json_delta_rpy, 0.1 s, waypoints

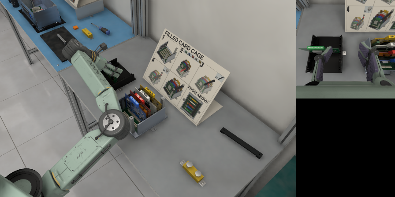R 867 117 180, 60 -26 -76, -39 -92 0, 75. Base. Camera 174 -461 989, 57 32 -76, 48 -87 0

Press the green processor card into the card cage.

{"arm": {"position": {"x": 26.8, "y": 44.5, "z": -3.0}, "rotation": {"roll": 0.5, "pitch": 0.2, "yaw": 0.4}}, "base": {"forward": 0.2, "left": -0.3, "turn_left": 0.0}}
